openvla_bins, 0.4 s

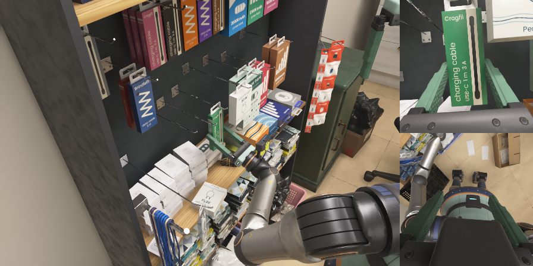R 371 -126 624, 5 76 65, 99 -11 5, 80. L 54 -3 1072, -74 -62 25, 64 -53 56, 59. Camera 930, -5 -76 -65

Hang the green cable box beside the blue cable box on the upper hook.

128 128 128 128 128 128 255 141 135 119 128 128 128 179
